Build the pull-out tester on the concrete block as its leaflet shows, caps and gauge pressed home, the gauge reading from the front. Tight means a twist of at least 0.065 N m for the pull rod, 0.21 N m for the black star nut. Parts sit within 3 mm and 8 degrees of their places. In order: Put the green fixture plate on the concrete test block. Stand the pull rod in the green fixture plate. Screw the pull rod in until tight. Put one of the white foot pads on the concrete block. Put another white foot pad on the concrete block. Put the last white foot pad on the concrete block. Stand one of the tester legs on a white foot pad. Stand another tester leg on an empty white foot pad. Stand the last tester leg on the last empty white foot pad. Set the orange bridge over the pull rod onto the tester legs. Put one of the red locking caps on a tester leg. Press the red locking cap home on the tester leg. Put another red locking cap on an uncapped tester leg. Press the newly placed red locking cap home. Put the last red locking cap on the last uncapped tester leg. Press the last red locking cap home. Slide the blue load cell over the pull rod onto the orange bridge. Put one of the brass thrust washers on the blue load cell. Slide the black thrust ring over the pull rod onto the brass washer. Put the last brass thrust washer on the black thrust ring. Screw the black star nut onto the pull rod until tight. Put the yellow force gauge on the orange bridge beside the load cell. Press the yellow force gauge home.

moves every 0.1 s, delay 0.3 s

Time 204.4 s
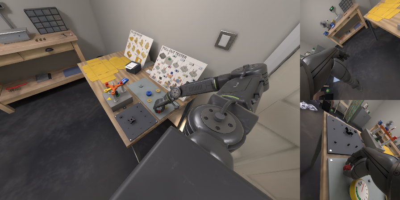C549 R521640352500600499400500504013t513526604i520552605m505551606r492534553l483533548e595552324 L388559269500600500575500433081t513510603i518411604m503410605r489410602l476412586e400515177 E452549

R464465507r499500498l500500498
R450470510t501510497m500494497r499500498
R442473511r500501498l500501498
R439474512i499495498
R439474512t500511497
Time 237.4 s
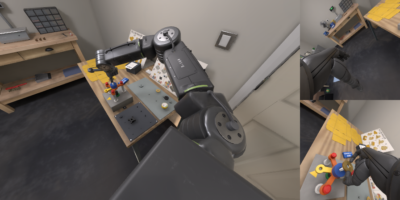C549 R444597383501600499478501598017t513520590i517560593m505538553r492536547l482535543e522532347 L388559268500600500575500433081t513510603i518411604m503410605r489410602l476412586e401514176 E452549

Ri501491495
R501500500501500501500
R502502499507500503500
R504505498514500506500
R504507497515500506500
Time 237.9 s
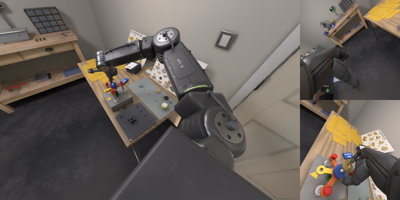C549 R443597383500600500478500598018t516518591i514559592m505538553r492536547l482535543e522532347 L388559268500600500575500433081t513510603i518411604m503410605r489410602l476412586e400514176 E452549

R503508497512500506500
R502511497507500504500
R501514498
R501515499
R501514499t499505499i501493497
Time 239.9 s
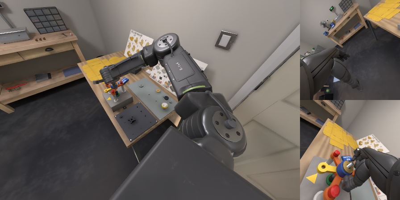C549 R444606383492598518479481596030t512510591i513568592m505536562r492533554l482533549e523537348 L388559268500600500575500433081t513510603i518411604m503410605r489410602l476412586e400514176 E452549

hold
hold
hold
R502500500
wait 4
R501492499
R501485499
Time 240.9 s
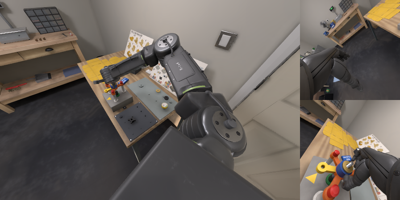C549 R444606383492598518479481596029t512510591i513568592m505536562r492534555l482533550e523537348 L388559268500600500575500433081t513510603i518411604m503410605r489410602l476412586e400514176 E452549

R501481499
R501482499
hold
hold
hold
hold
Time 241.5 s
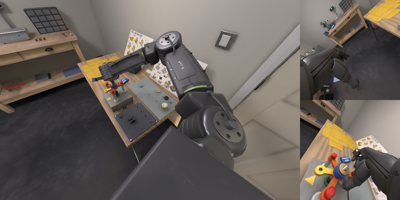C549 R444600383492598518479481596029t512510591i513568592m505536562r492534555l482533550e525535348 L388559268500600500575500433081t513510603i518411604m503410605r489410602l476412586e400514176 E452549

hold
Rt501499503i500503504m500500504
Rt502494509i502510510m499504519
Rt502486512i503516512m499522536
Rt500482509i504516507m500542536
Rt499486503i505507503m501544523
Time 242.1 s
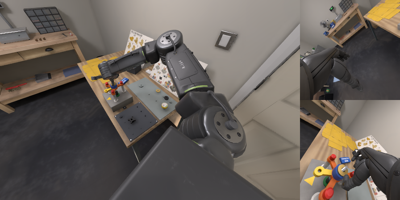C549 R444599383492598518479481596034t513508595i513572597m505536569r492534555l482533550e525535348 L388559268500600500575500433081t513510603i518411604m503410605r489410602l476412586e400514176 E452549

Ri504504500m501531506
Rm501517500
hold
R502498499t500502501i501498501m500496500
R509495499500502500500t500508501i501492501m500488500
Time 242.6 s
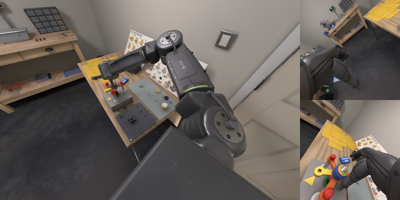C549 R444600383492598518479481596081t513490603i519589604m505586605r492534555l482533550e525535348 L388559268500600500575500433081t513510603i518411604m503410605r489410602l476412586e400514176 E452549

R519493500500504501500t500511501i500488501m500488500
R535501500500507502500t500511501i500488500m500488500
R550511500499510504500i500490500m500495500e538506504
R561520500499512504500t500505499i500496500m500495500e546510503
R566524500498513504500t499504498i500496500m500497500e549511500
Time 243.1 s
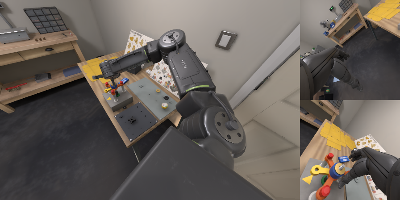C549 R450598383491598518483481597064t513500606i520577606m505576605r492534555l482533550e530534349 L388559268500600500575500433081t513510603i518411604m503410605r489410602l476412586e401514176 E452549

R567525500498513504500t499498500i500499500
R567525500498513504500t500509500i500492499m500493499r500500499l500500499
R566525500499514505500t500503500i500499500m500499500r500500501l501500500
R566525500499514505500t501510499i500497500m500496499r500500499l500500499
R566525500499514504500t500499499i500503500m500503500r500500501l500500501e553525483 Le499500501
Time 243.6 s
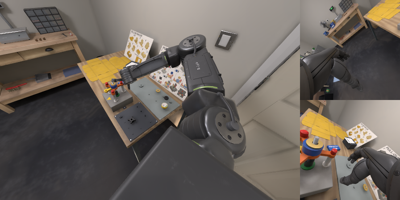C549 R476608384488598518502482598051t512505605i520569605m505569605r492534555l482533550e551539348 L388559268500600500575500433081t513510603i518411604m503410605r489410602l476412586e400514176 E452549

R566524500499513504500
R567525500499513504500
R567524500499513504500
R567524500499514504500
R566524500499514504500
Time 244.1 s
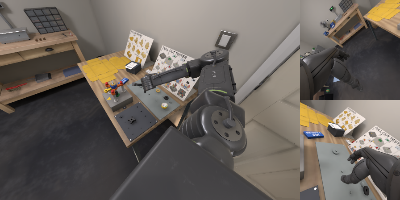C549 R504619384485597519522485596048t513509604i520570605m505570605r492534556l482533550e574549341 L388559269500600500575500433081t513510603i518411604m503410605r489410602l476412586e400515176 E452549

R563524499499513505500e533502475
R559523499499512504500
R545522499499509503500
R528520500
R513514499500503501500
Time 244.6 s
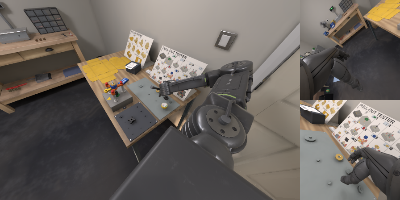C549 R531630385482596520542489590049t513508604i520570605m505570605r492534556l482533550e589552329 L388559269500600500575500433081t513510603i518411604m503410605r489410602l476412586e400515177 E452549

hold
hold
hold
hold
hold
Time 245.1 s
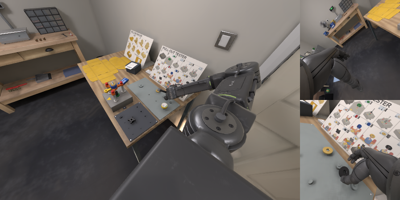C549 R538635385481596521546490588049t513508604i520570605m505570605r492534556l482533550e591552328 L388560269500600500575500433081t513510603i518411604m503410605r489410602l476412586e400515177 E452549

hold
hold
R499499499
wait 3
R501507499500500499500
R501515499t500504500i500497500m500498500
R501518499499500499500t500506500i500495500m500495500
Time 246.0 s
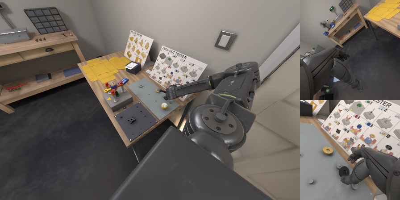C549 R538635385481596521546490588049t513508604i520570605m505570605r492534556l482533550e591552328 L388559269500600500575500433081t513510603i518411604m503410605r489410602l476412586e400515177 E452549

R500515499i500495500
Rt500505500i500495500m500495500
Rt500504500i500495500m500495500
Rt500504500i500495500m500496500
Ri500495500m500496500
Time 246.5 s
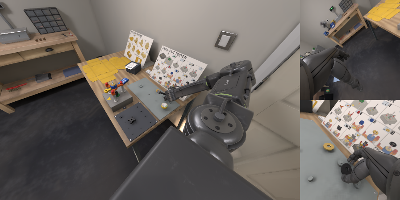C549 R538641385482596520546490588039t513514604i520565605m505565605r492534556l482533550e587553331 L388559269500600500575500433081t513510603i518411604m503410605r489410602l476412586e400515176 E452549

Rt500499500i500495500m500496500
Ri500501500m500496500
Rt500504500i500499500m500499500l500500499
Rt500511499i499496499m500498499r500500498l500500498
Rt501516497i499492498m500495498l501500498
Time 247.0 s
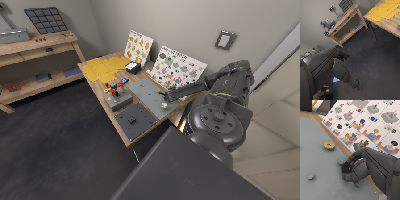C549 R538641385482596520546490588032t513515604i520560606m505559605r492534556l482533550e587553331 L388559269500600500575500433081t513510603i518411604m503410605r489410602l476412586e400515177 E452549

Rm500494498r500500497l501500498
R500497499t501516497i499491499m500492498l501500498
R500490499r500500498
R500480499t500513497i499493498m500494498r500500498l500500498
R499468499t500511498i499494498m500495498r500500498l500500498
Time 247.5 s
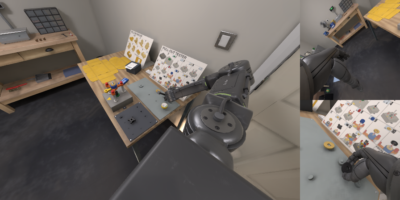C549 R538641385482596520546490588030t513517604i520559605m505560605r492534553l483533548e587553331 L388559269500600500575500433081t513510603i518411604m503410605r489410602l476412586e400515177 E452549

R491461499500498499500r500500498
R476458499500495498500t501511498r500500498l500500498
R459461499499491497500t501513498r500500498
R447467499498489496500t501514497i499493499m500494499l500501498
R440473499497487496500t502516496i499492498m500493498r499501499
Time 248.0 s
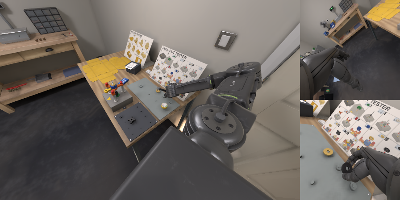C549 R535629385483597520545490589030t513517605i520559605m505559605r492534550l482533545e591552327 L388559269500600500575500433081t513510603i518411604m503410605r489410602l476412586e400515177 E452549

R437476498497487496500
R437476498498487496500r500501499l500501499
R437476497498487495500r500501499
R437476498498486495500
R437476498497486496500
